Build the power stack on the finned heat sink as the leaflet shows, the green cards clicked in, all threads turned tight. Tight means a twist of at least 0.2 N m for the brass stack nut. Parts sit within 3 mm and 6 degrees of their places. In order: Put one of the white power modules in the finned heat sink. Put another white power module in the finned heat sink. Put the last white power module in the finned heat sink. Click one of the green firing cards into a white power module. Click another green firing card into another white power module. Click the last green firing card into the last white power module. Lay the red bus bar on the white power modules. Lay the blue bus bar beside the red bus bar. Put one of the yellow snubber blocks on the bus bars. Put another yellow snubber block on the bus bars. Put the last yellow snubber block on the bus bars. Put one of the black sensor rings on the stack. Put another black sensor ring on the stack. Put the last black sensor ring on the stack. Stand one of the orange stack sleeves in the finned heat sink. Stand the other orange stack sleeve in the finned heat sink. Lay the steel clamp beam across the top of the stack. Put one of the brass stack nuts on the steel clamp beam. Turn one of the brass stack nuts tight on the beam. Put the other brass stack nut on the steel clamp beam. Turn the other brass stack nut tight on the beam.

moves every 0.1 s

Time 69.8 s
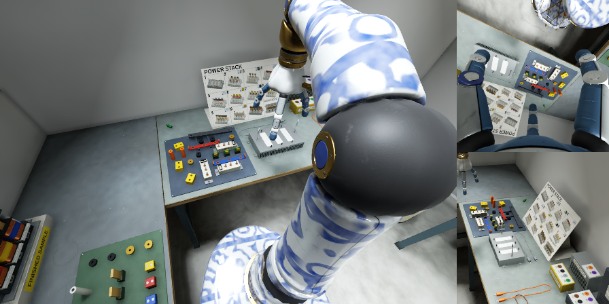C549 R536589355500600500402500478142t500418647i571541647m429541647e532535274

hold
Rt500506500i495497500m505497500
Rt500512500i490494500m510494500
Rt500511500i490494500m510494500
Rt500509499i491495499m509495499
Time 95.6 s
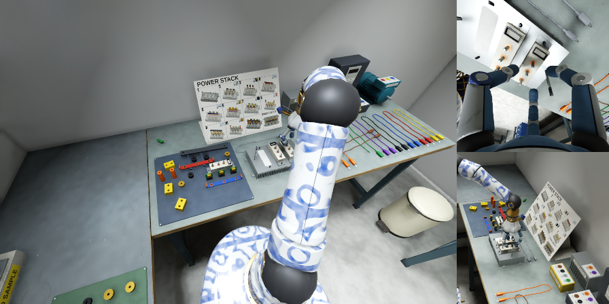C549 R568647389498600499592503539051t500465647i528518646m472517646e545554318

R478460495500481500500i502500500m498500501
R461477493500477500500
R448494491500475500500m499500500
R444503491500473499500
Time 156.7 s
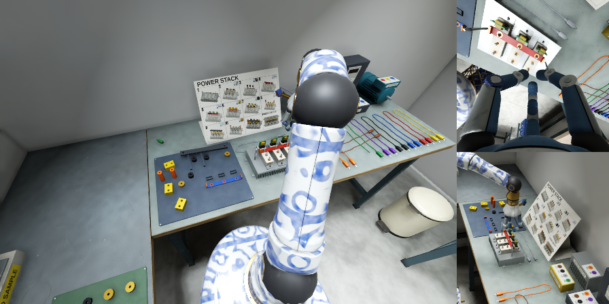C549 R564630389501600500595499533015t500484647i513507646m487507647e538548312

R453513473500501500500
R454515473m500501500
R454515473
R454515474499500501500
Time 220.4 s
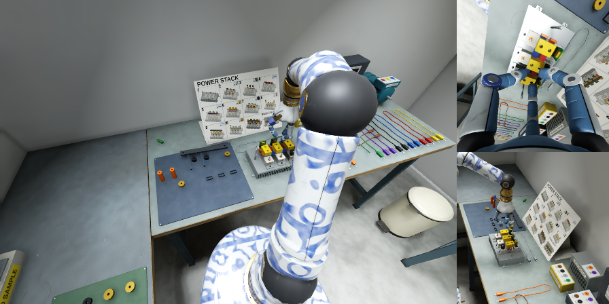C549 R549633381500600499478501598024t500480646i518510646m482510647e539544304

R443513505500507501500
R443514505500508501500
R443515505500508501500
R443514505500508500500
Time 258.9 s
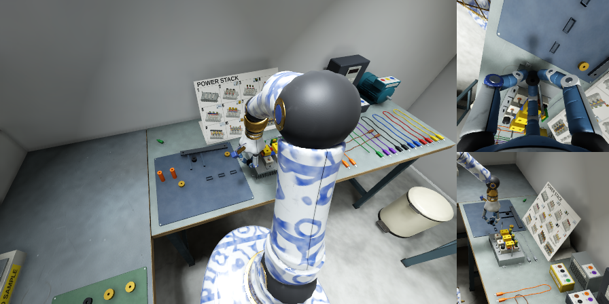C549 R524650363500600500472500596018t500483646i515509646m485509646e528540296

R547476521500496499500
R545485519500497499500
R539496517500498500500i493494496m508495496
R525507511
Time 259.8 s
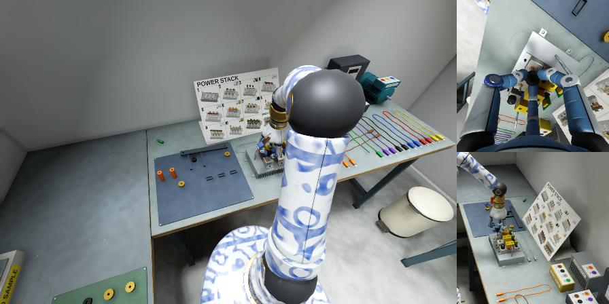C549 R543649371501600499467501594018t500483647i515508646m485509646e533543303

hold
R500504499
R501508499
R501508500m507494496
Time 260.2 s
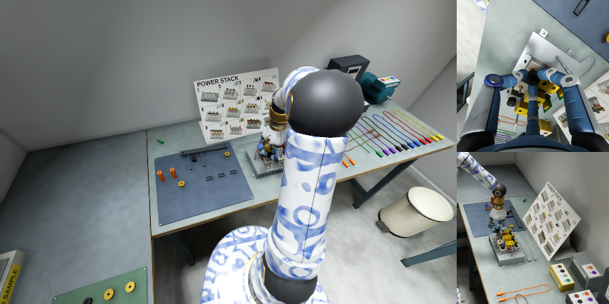C549 R543651371501600499467501594018t500483647i515508646m485509646e533543303

R501506500
R500506500
R500506500
R500507500
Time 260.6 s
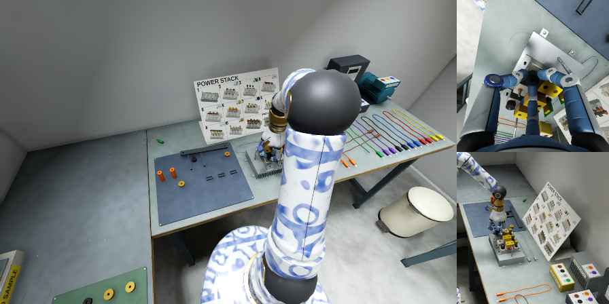C549 R543653371501600499467501594018t500482647i515508646m485508646e533544305

R500506500
R500504500
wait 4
Rt500504498i496498498m504497498
Rt500499500i499500500m501500500
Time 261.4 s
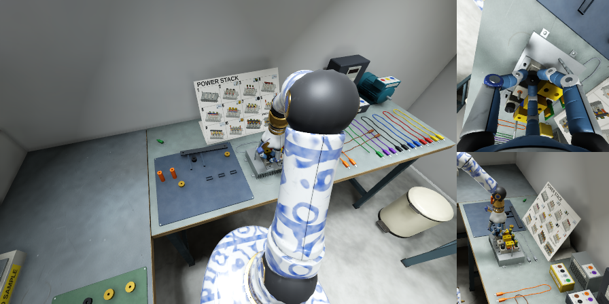C549 R543655371501600499467501594018t500482647i515508646m485508646e533545306

R500500499i501500500m499501500
Rt500499500i502501500m498501500
Rt500499500
hold
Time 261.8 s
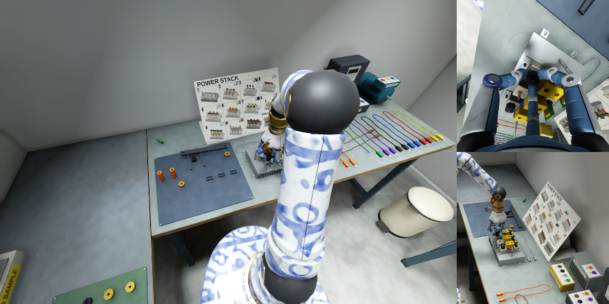C549 R543655371501600499467501594022t500480647i517509646m483510646e533545305

hold
R500499499
R501495499
R501490499
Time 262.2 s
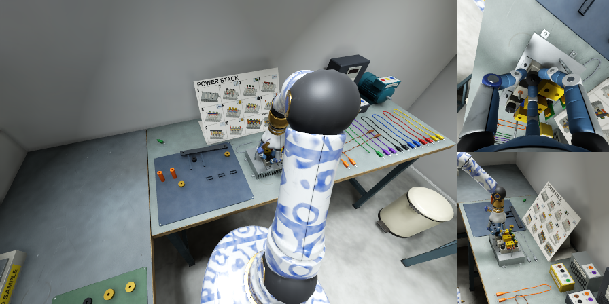C549 R543655371501600499467501594023t500480647i517509646m483510646e533544305

R501480499
R500468499500501500500
R494460501500502500500
R483460503500502500500i500501500
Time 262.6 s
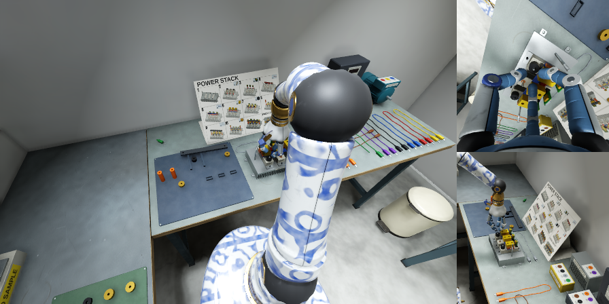C549 R543642371501600500468500595023t500480647i517509646m483509646e533541299

R469473506500503500500m500501500
R456492509500503500500
R448509510499504501500
R447516510499504501500
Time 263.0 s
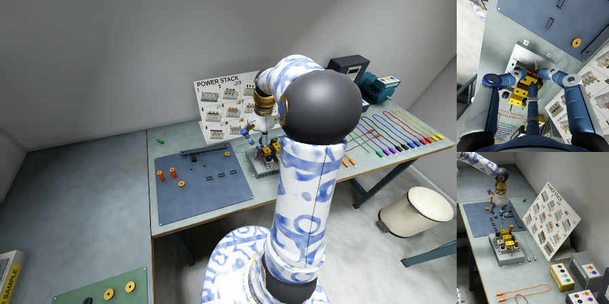C549 R526637374501600499473501596024t500480647i517510647m483510646e529542299

R447517508500504501500
R448517508501504500500
R448517508500504500500
R448518508500504501500
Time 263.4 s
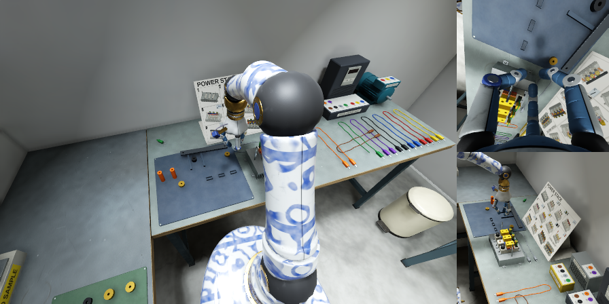C549 R505644377501600499479501598024t500480647i517510647m483510646e521546306

R448518508501504501500
R448517508501504501500
R448517508500504501500
R449518508500504501500
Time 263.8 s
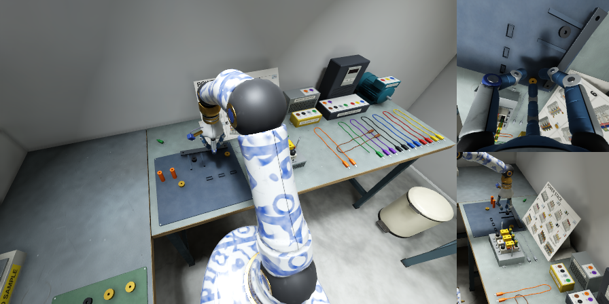C549 R486651380501600499484501599024t500480647i517510647m483510646e511553314

R451521508501504500500
R456524507501503500500
R466525506
R480523503500501501500
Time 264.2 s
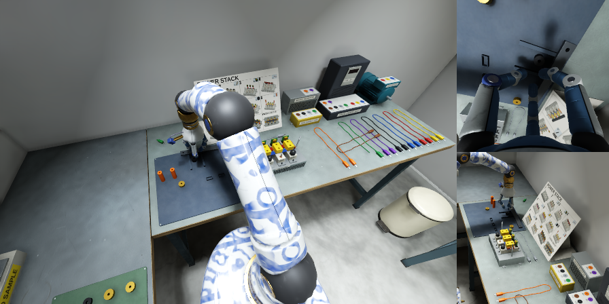C549 R465661383501600499489501599024t500480647i517510647m483510646e500563320

R491516502
hold
R500501500
hold
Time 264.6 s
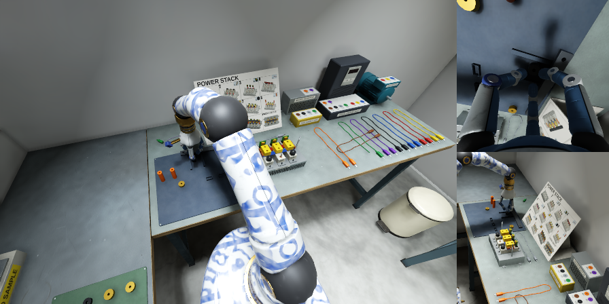C549 R462666384501600499489501599024t500480647i517510647m483510646e498565321

hold
hold
R501505500502501503500
R501510500503501505500
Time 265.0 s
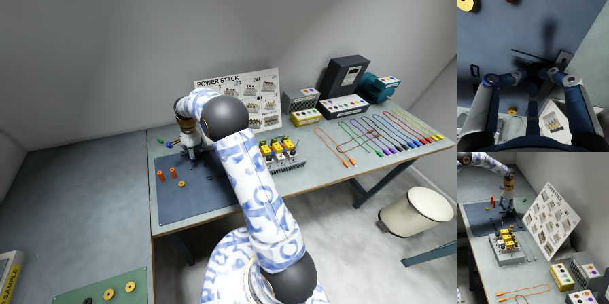C549 R462667384498600501490499599024t500480647i517510647m483510646e499565321

R502512500503500506500
R501511501503500506500
R501510500
R501508500501500502500
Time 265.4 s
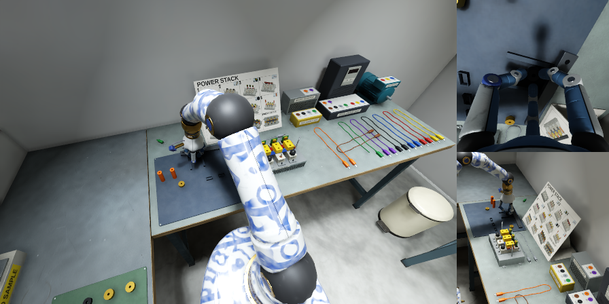C549 R462672384492600504490495599024t500480647i517510647m483510646e501564322

R500505500500500501500
hold
hold
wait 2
Rt500506500i496497500m504497500
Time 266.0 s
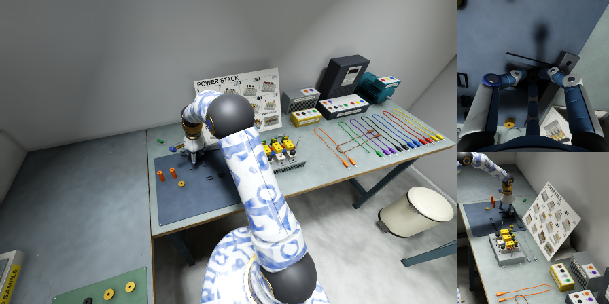C549 R462673384491600504490495599024t500480647i517510647m483510646e502564322

hold
Rt500503500i496497500
Rt500503499i498498499
R500500500t500506497i494496496m505497497
Rt500508496i492495495m507496496
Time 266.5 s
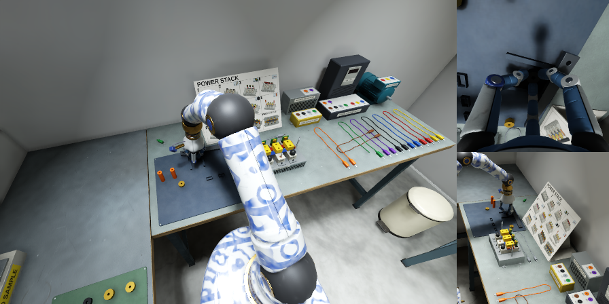C549 R462672384491600504490495599019t500483647i516510647m485508647e502564322

hold
hold
R500499499t500506498
R502499496t500504498i495495498m504498498
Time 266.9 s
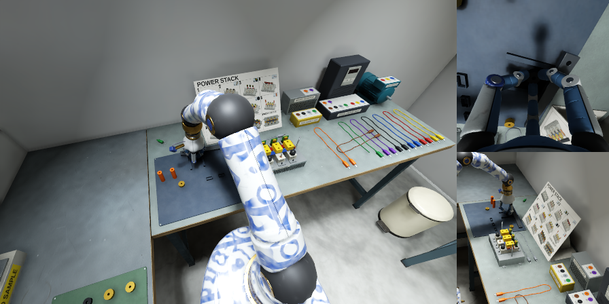C549 R462672384491600504490495599017t500484647i515510646m486508646e502564322

R503499493500498499500
R504499490499497499500
R505500487499496498500
R506500486499495498500
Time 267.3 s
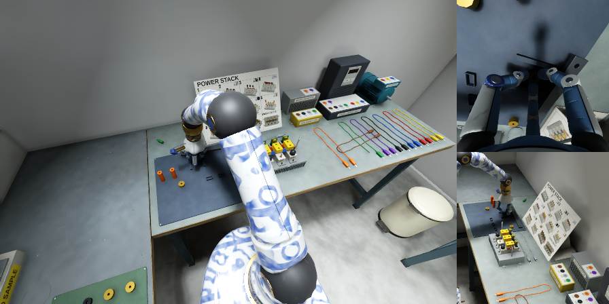C549 R464672380492600503487496599018t500484647i516509647m486509646e502562320

R506500486499494497500
R506501486499494497500
R505501485499494497500
R505500485499494497500
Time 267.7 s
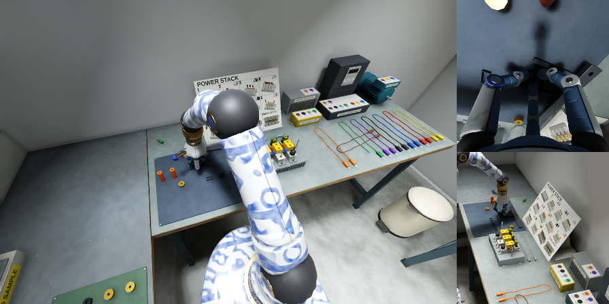C549 R467672374496600502478497598018t500484647i516509647m486509646e503559318

R505501486499494497500i494495497m505497498
R505501486499494498500t500505498i493495496m506496497
R505501486499495498500t500506498i492495496
R505501487499496498500
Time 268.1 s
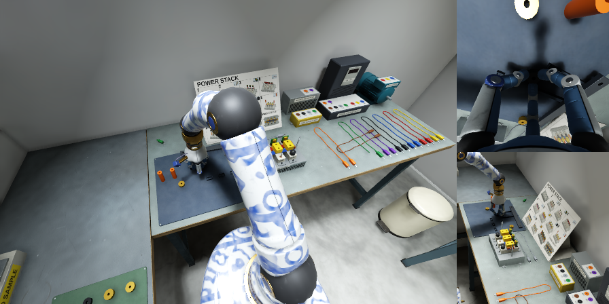C549 R469672368499600501470499595018t500484647i515510646m485508646e503557315

R504501490i493494497m507497497
hold
hold
hold
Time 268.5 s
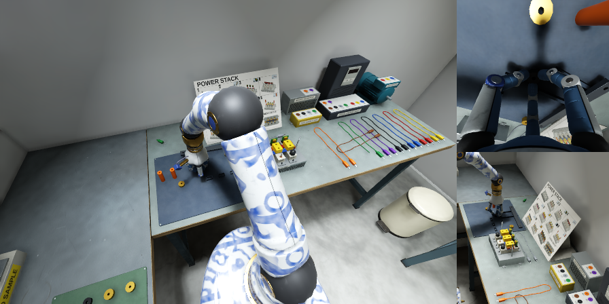C549 R470672366500600500468500595018t500484647i515510646m485508646e504556314

Rt500503499i497497499m504499499
Rt500499500i499500500m500499500
Ri501500500m499500500
Rt500498500i502501500m499501500
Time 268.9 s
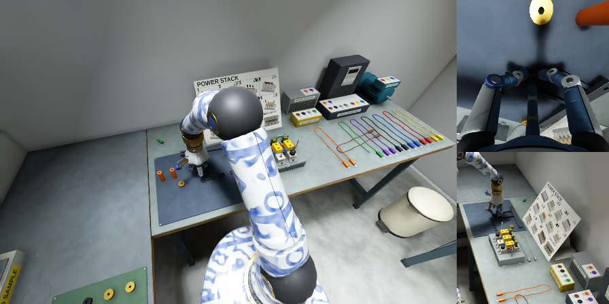C549 R470672366500600500468500595020t500482647i515511647m484508647e504556314

Rt500498500i502501500m498502500
Rt500497500i502501500
Ri503501500m497502500
Rt500497500i501500500m499501500
Rm499501500
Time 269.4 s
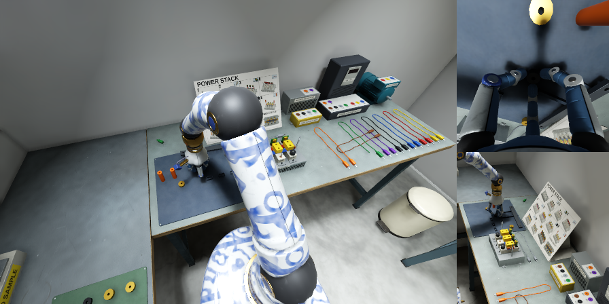C549 R470673366500600500468500595027t500478647i519512647m481510647e503556314

Ri500499500
R500501499
R499504499
R499504499
hold
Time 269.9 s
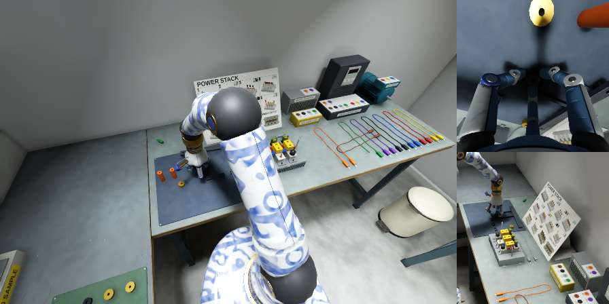C549 R470674365500600500468500595028t500478647i519511647m481511647e503556314

R500501500t500501500
Rt500501499
hold
Rt500506500i495497500m505497500
Rt500505500
Rt500505500i495497500
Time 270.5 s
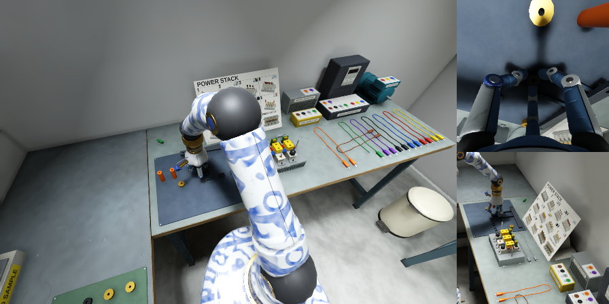C549 R470674365500600500468500595020t500482647i516509647m484509647e503556314

Rt500501499i498499499m502499499
Rt500504498i494497497m506497497
Rt500507497i491494495m509495495
hold
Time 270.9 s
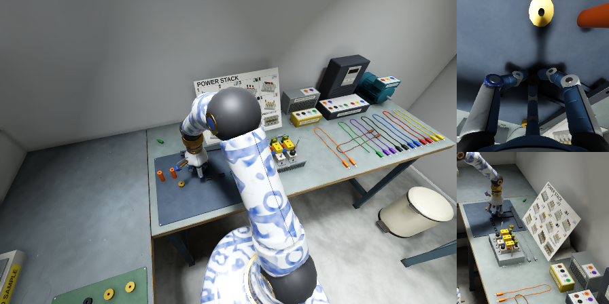C549 R470674365500600500468500595018t500483646i515509647m485508646e503556314

hold
R500500500500500499500
hold
hold
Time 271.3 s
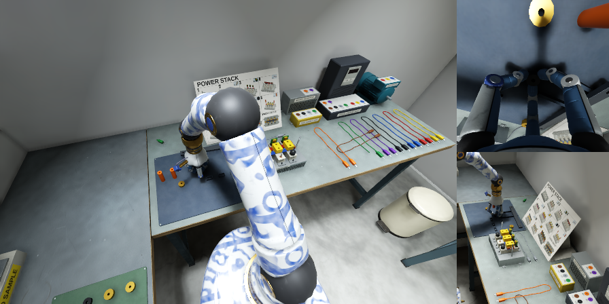C549 R470674365501600500468500595018t500483646i515509646m485508646e503557314

hold
R500492500
R501481500
R502468500
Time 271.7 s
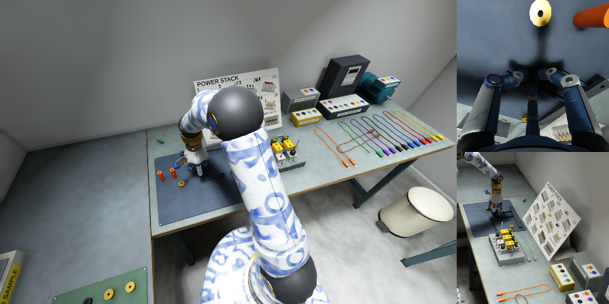C549 R470669365501600500468500595018t500483646i515509646m485508646e504555313

R506460501
R520459502
R536463504
R547471505
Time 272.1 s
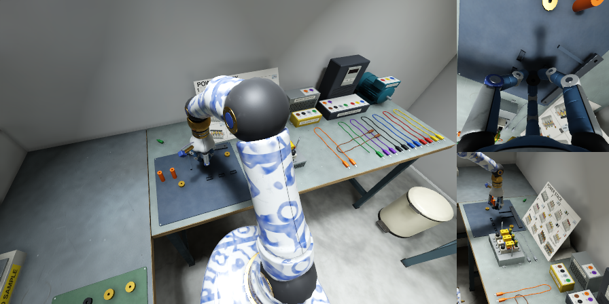C549 R480653367500600500468500595018t500483646i515509646m485508646e511548306

R551477506
R554481506
R555482506
R555483506
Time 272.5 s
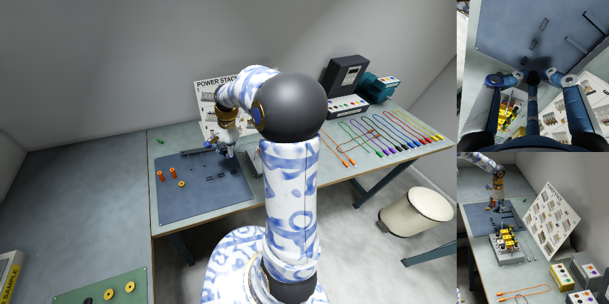C549 R502645369500600500468500595018t500483646i515509646m485508646e521543301

R554483507500499499500
R555483507
R554482506
R554482506
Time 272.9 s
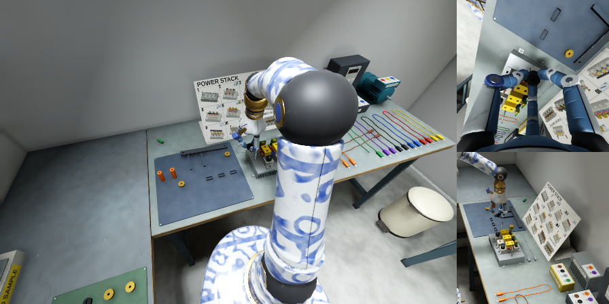C549 R525637372500600500468500595018t500483646i515509646m485508646e528541298

R554482506
R555484507
R554487506
R550500506i491496496m508497497
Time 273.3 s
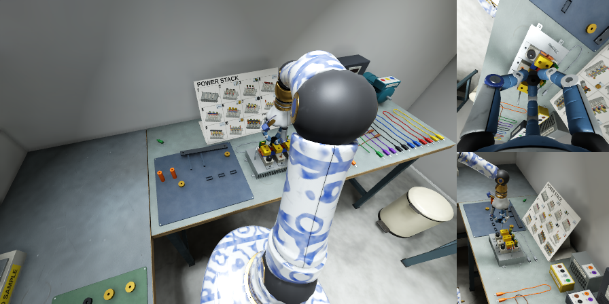C549 R547631375500600500468500595018t500483646i515509646m485508646e534541298

R543515505
R526531503
R510538501500499500500
R500534500
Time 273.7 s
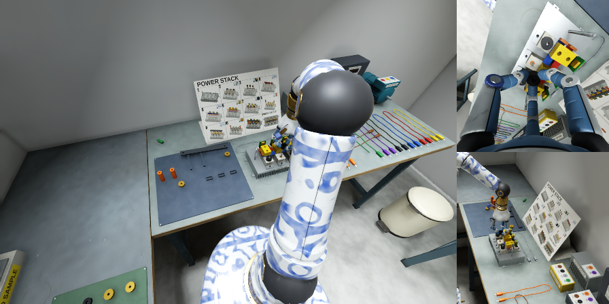C549 R556644376500600499467501594018t500484646i515509646m485509646e537544305

R499524500
R499512500
hold
R500500500
hold
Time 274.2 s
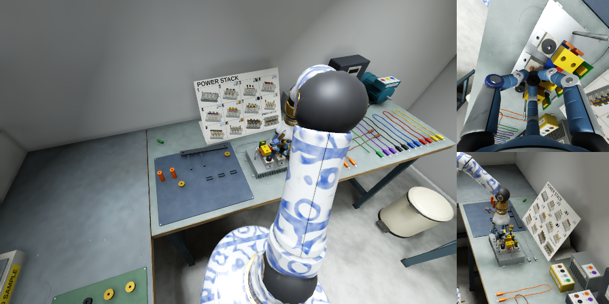C549 R556649376500600499467501594018t500484646i515509646m485509646e538546307

hold
R500503499
R501506497
R501507498
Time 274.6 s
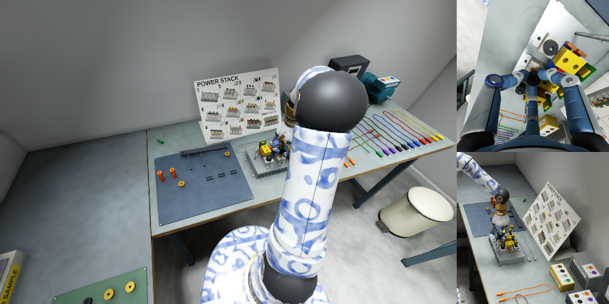C549 R556650375500600500467501594018t500484646i515509646m485509646e538546307

R501505499
R500505500
R500506500
R500507500
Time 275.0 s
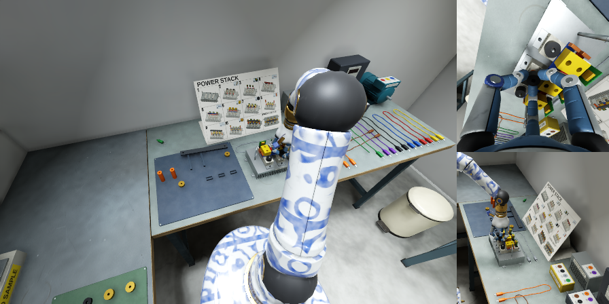C549 R557653375500600499467501594018t500484646i515509646m485509646e538546308

R500507500
hold
hold
hold
Ri492494496
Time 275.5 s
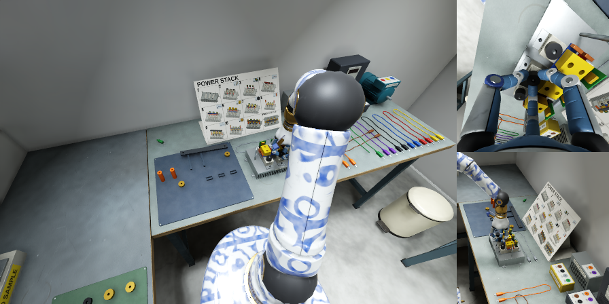C549 R557654375500600499467501594018t500484646i515509646m485509646e538547309

hold
hold
R500500499t500503499i496497498m504498498
Rt500501500i499500500m499500500
